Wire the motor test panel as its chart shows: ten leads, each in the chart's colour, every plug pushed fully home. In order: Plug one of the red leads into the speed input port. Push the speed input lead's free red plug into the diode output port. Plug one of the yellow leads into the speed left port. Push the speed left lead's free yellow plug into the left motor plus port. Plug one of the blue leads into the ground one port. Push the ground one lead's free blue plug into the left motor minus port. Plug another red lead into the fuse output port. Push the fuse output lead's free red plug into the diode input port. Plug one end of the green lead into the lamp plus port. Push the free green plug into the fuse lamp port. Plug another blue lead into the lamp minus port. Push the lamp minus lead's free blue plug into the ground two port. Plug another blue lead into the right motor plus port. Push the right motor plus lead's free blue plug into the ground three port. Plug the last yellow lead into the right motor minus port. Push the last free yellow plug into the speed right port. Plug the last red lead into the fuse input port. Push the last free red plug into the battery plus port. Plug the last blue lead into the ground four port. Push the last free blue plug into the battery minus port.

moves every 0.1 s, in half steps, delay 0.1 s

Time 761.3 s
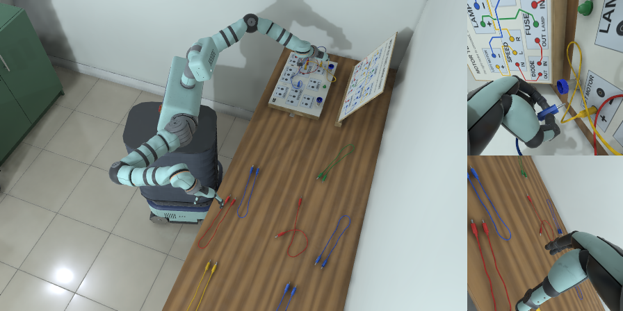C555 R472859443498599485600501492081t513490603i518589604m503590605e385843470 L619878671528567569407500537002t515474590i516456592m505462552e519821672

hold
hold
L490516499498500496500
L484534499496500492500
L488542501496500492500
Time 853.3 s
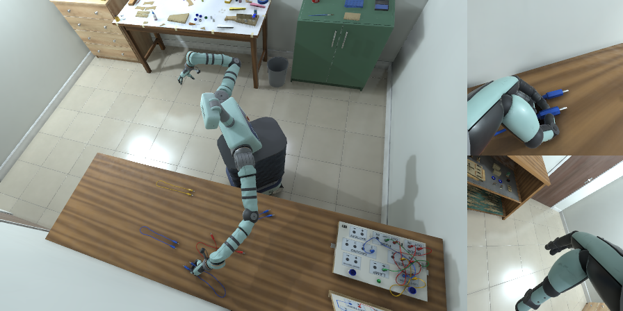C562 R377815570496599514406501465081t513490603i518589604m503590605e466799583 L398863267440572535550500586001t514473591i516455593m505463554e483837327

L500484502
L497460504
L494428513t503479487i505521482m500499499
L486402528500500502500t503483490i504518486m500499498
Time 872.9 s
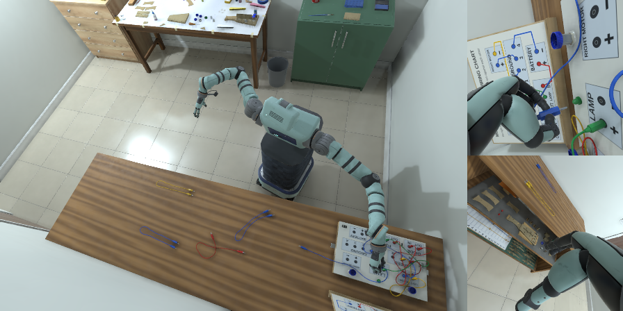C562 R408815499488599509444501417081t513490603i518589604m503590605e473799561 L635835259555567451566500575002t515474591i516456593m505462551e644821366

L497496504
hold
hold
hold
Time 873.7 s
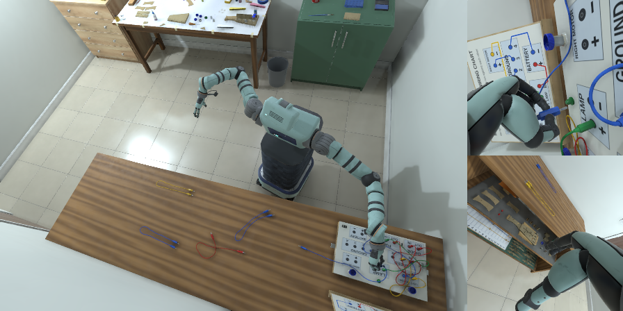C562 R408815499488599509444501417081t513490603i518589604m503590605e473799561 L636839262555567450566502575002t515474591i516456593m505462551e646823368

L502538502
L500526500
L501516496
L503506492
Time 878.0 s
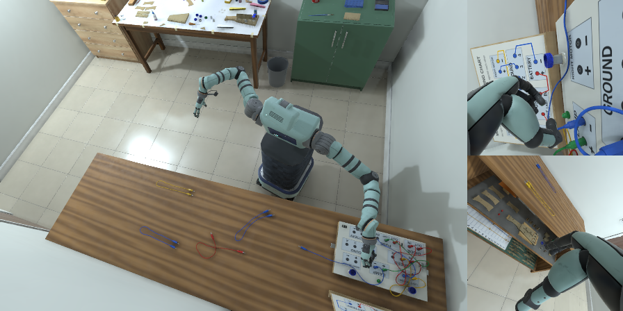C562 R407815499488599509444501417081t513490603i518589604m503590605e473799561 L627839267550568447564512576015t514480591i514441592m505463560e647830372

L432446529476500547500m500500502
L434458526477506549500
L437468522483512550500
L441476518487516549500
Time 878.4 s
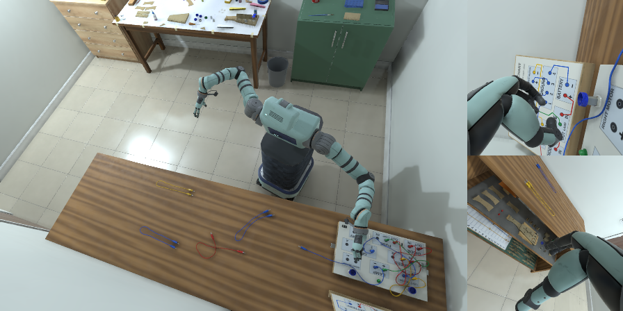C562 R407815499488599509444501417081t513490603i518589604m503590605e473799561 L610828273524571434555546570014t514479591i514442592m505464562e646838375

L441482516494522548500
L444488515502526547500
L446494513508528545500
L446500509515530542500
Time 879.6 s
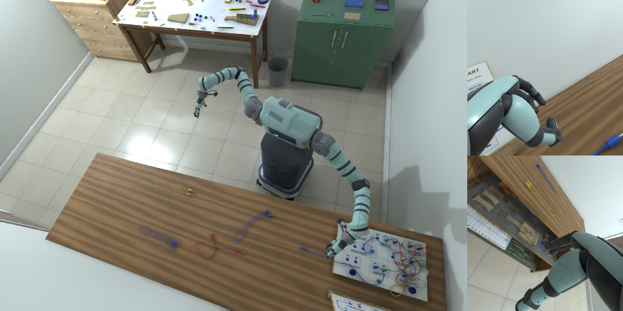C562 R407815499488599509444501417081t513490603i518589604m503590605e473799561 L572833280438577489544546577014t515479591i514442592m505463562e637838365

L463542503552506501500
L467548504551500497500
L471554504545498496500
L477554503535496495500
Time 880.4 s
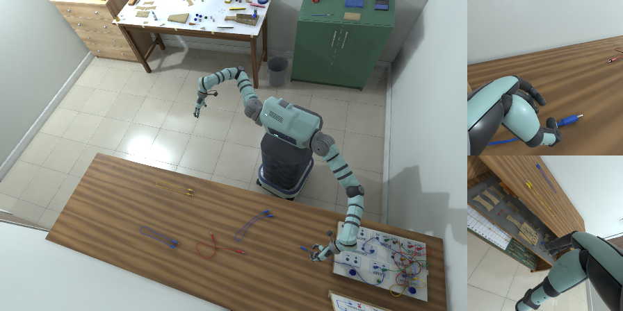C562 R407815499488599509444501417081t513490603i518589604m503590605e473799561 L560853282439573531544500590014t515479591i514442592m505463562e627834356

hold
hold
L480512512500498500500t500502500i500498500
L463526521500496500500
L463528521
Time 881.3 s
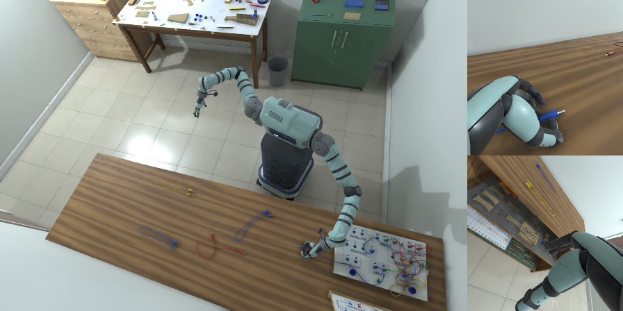C562 R407815499488599509444501417081t513490603i518589604m503590605e473799561 L551861287438573529543500590016t514481591i514440592m505463562e625839358

L497508504
hold
hold
Lt499501500
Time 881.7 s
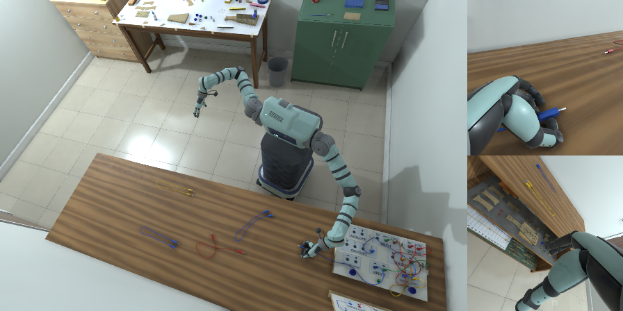C562 R407815499488599509444501417081t513490603i518589604m503590605e473799561 L550863287438573529543500590016t514481591i514440591m505463562e625840358

hold
Lt500495500i500505500
hold
Li500505500
Li501505500
Li501505500
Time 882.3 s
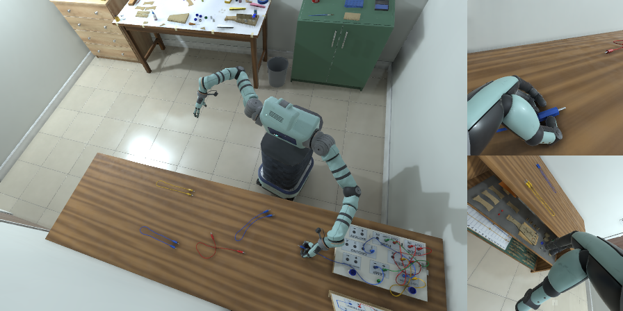C562 R407815499488599509444501417081t513490603i518589604m503590605e473799561 L550863287438573529543500590011t515477591i514444591m505463562e625840358

Lt499503500i500505500
Li500505500
Li500505500
Li501505500
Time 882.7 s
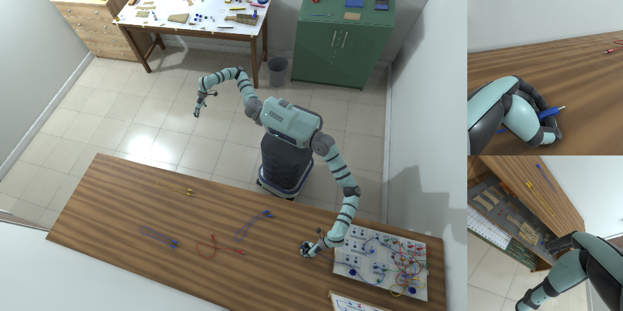C562 R407815499488599509444501417081t513490603i518589604m503590605e473799561 L550863287438573529543500590008t515478591i515450592m505463562e625840358

Li501505500
Lt499500500
Lt500491497i501507495m500500499
Lt502483493i503513490m500500497
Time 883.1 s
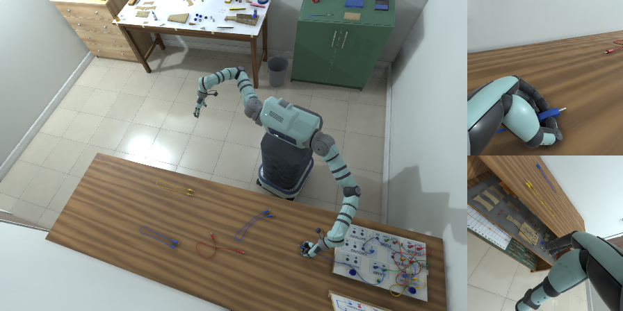C562 R407815499488599509444501417081t513490603i518589604m503590605e473799561 L550863287438573529543500590007t514479591i516456592m505463562e625840358

Lt501488495i502508494
Li502509494m500500497
Lt501488494i503512492m500500497
Lt501486493i503514490
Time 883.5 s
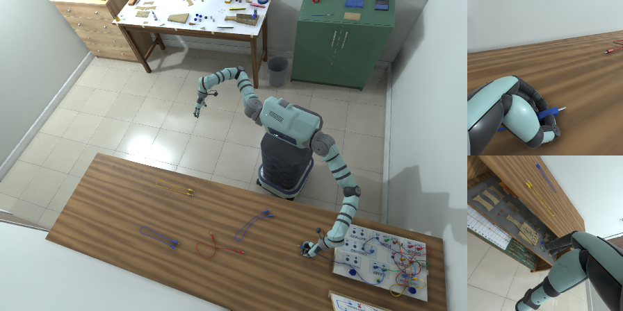C562 R407815499488599509444501417081t513490603i518589604m503590605e473799561 L550863287438573529543500590002t515475590i516456591m506463560e625840358

Lt501487493i503514489m500500497
hold
L502486502t501489494i503513490m500500498
L502464502t500493496i502510493m500500498
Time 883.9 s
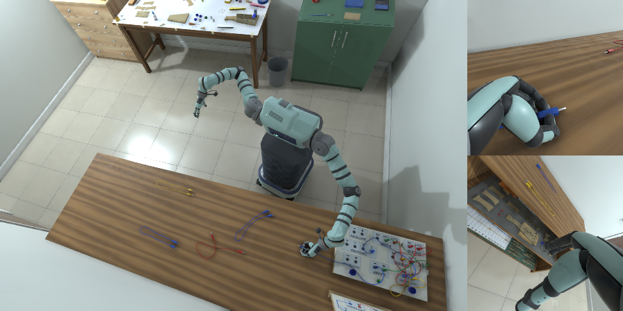C562 R407815499488599509444501417081t513490603i518589604m503590605e473799561 L550863287438573529543500590002t515474590i516455592m506463556e625840358

L510434501498502500500m500500498
L524406501492504497500m500500498
L542394500483508492500t501492495i503511492m500499498
L561396500470514486500t501489494i503513490
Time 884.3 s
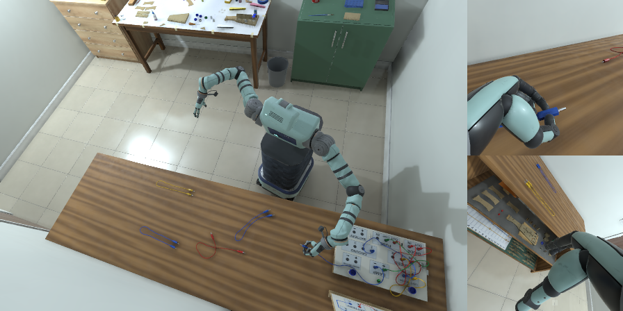C562 R407815499488599509444501417081t513490603i518589604m503590605e473799561 L553850287440575528544502590002t514474590i516455592m506463554e628833357

L575410500458516480500t501487493i503515489
L585428499455516476500t502485492i504516487e536468519
L589446500455516472500t502483490i504518485
L591460502456514470500t503481488i505520483
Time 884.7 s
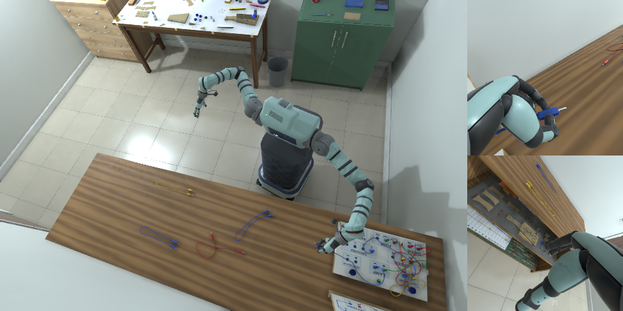C562 R407815499488599509444501417081t513490603i518589604m503590605e473799561 L569831286454588510555520581003t514474590i516455592m506462553e637823359

L591472502458512468500t502481488
L591484500458510464500
L589494500461506461500
L589502500461502459500
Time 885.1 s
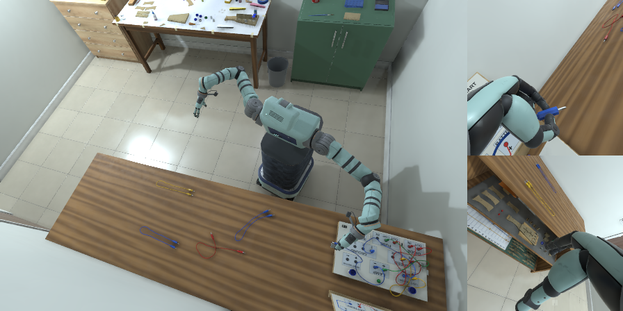C562 R407815499488599509444501417081t513490603i518589604m503590605e473799561 L590825285476595482568530567002t515473590i516455592m506462552e645821367

L587510499463502457500
L585518499468500455500e516536530
L581528499470496454500e512540530
L575536500472494450500e510540532
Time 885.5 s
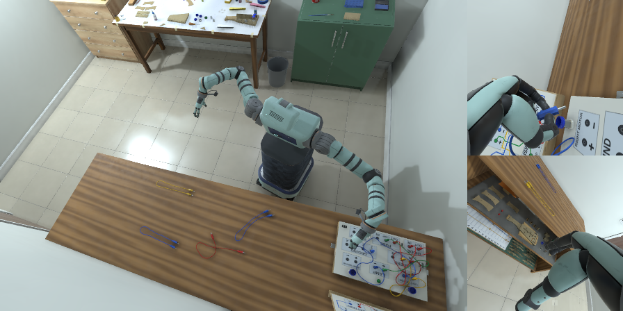C562 R408815499488599509444501417081t513490603i518589604m503590605e473799561 L610827284506589456578523558002t514473590i516455592m506462552e650827374

L563542500476492452500
L548550500481492457500
L534550501488494466500
L518540500494496481500
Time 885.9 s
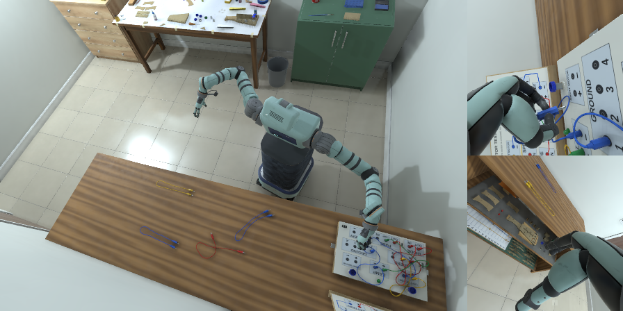C562 R408815499488599509444501417081t513490603i518589604m503590605e473799561 L624836283537572442581506559002t515473590i516455592m506462552e652836381

L508528503499498492500t501486491i504518485
Lt500490494i503514489m500500499
Lt500494496i502511492
hold
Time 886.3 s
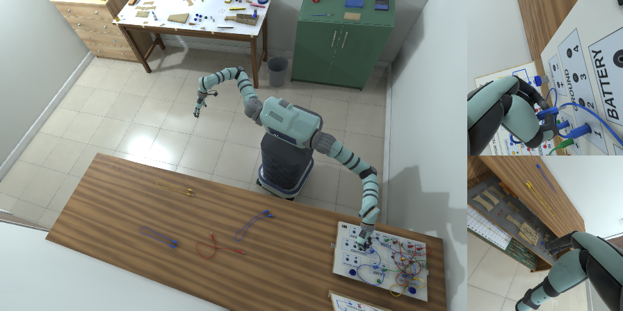C562 R407815499488599509444501417081t513490603i518589604m503590605e473799561 L627842283545567441580500560002t514473590i516455592m506462552e652839383

hold
hold
hold
L489500507493500507500
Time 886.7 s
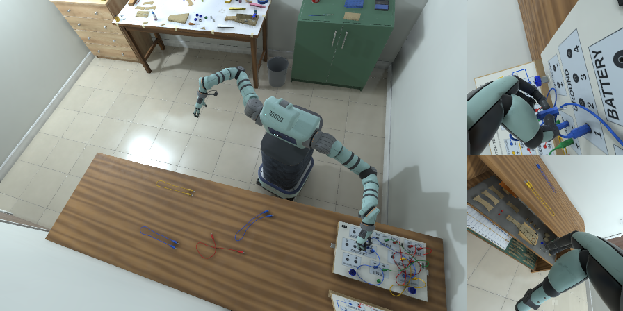C562 R407815499488599509444501417081t513490603i518589604m503590605e473799561 L627842283545567441580500560002t514474591i517455592m506462552e652839383

L478506513488500515500
L482518512492500511500
L491526505
L500522502
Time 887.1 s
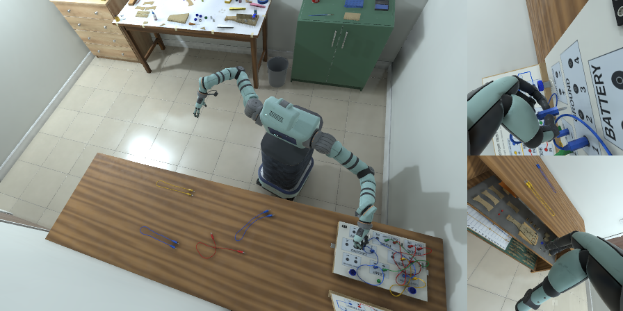C562 R407815499488599509444501417081t513490603i518589604m503590605e473799561 L624845284540567437580508560003t514474591i517455592m506462552e650844386

L508514499
L519506496
L529500494
L533496492
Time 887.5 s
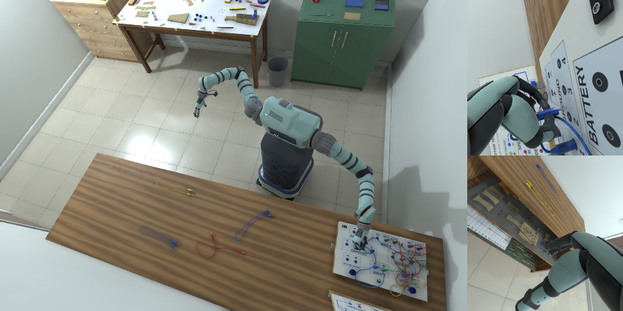C562 R407815499488599509444501417081t513490603i518589604m503590605e473799561 L625849284540567437580509560003t514474591i517455592m506462552e650846388

L529496494
L508498499
L489496505
L485496506
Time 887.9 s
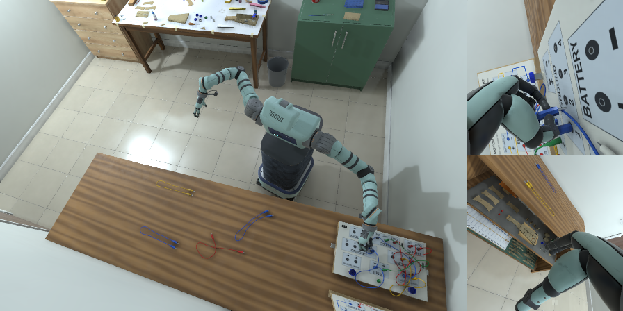C562 R408815499488599509444501417081t513490603i518589604m503590605e473799561 L630849282540567437580509560003t514474591i517455592m506462552e651845388

L492498503
L496502497
L499504494e489510492
L500504498e490510497
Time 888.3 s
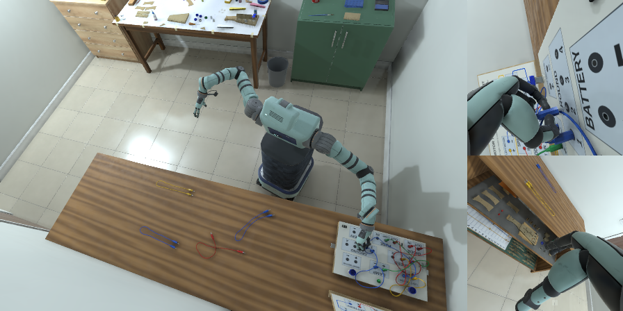C562 R407815499488599509444501417081t513490603i518589604m503590605e473799561 L628849282540567437580509560003t514474591i517455592m506462552e650845387

L499504504e498506502
L499504506
L499504506t502492496m500500501
Lt503490494i502513490
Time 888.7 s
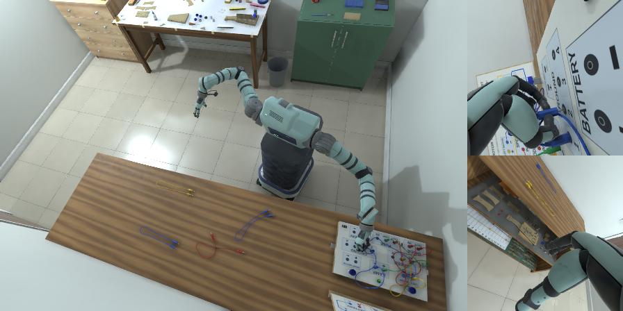C562 R407815499488599509444501417081t513490603i518589604m503590605e473799561 L627850282540567437580509560002t513474590i517455592m506462552e649847387

Lt503487493i503515488
Lt503485491i503517486
Lt503483490i504518484
Lt503481489i505520483
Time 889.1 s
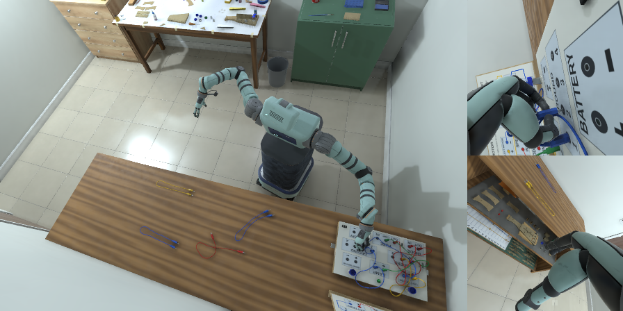C562 R407815499488599509444501417081t513490603i518589604m503590605e473799561 L627851283540567437580509560002t514474590i516455592m506462552e649847388

hold
hold
L502504500i505520482
L504510499
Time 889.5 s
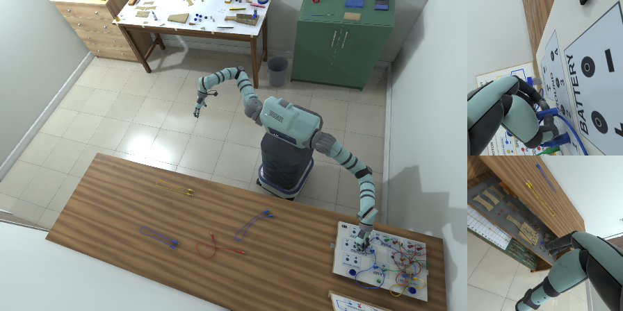C562 R407815499488599509444501417081t513490603i518589604m503590605e473799561 L627851283540567437580509560002t513473590i516455592m506462552e649847388

L504516499
L504516499
L506518499
L506522499
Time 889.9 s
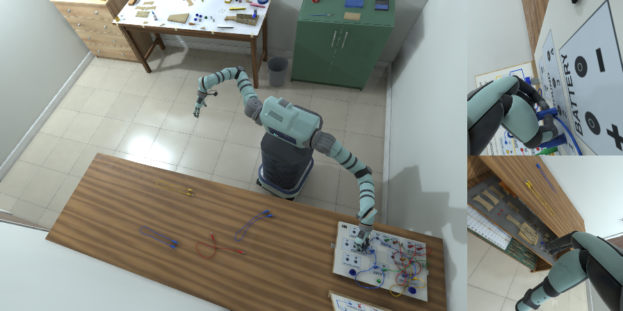C562 R407815499488599509444501417081t513490603i518589604m503590605e473799561 L628852283540566437580509560002t513473590i516455592m506462552e649848388

L508522499
L508518499t504481488i505520483
hold
L506518497
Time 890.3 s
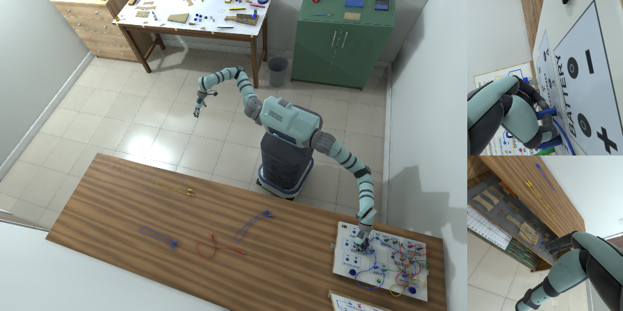C562 R407816500489599509444501417081t513490603i518589604m503590605e473799561 L628854283540566437580509560002t512473590i516454592m506462552e649849388

L504512497
L504508499
hold
hold
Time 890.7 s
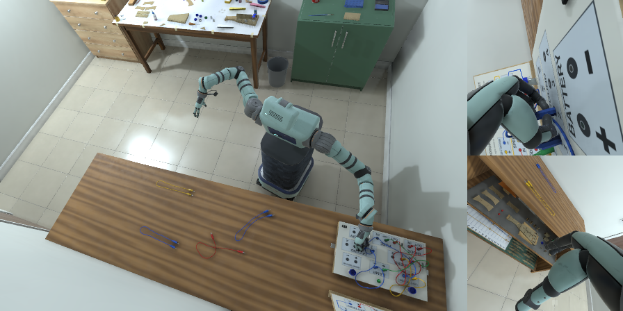C562 R407816499489599509444501417081t513490603i518589604m503590605e473799561 L628854283540567437580509560002t512472590i515454592m506462552e649849388

hold
L504504501t503490496i503512493
L502502502t500500499i500501500
Lt500501500i500499500
Lt500502500i500498500
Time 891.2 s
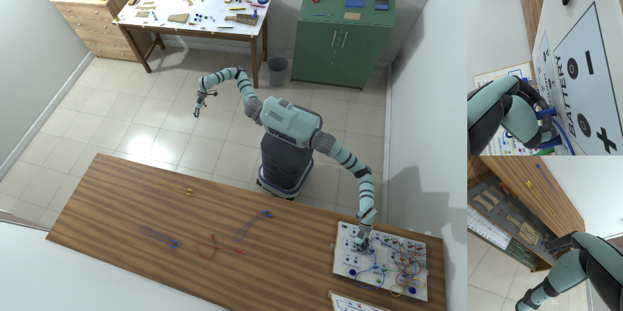C562 R407815499488599509444501417081t513490603i518589604m503590605e473799561 L627854283540567437580509560002t512473590i515454593m506462552e649849388

L502500500t501503500i500498499
L500494502t500503500i500498500
L494478511t501508500i499489499m500501504
L485460522t501506500i499490499m500502506
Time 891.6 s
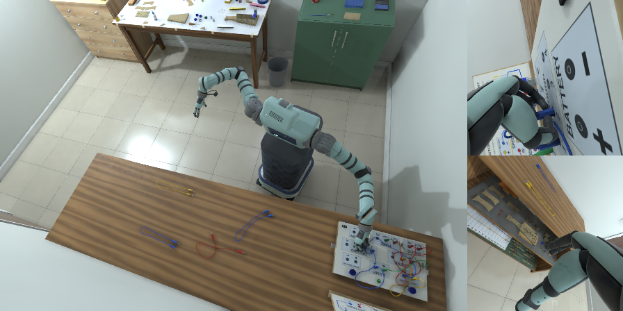C562 R407815499488599509444501417081t513490603i518589604m503590605e473799561 L627854283540567437580509560006t512476590i515451592m506462552e649849389

L465440538500506500500t502502501i499493499m500502506
L447426549500514500500m500500505
L432426556500528498500m500499504e518466498
L420434558502540498500e517466496
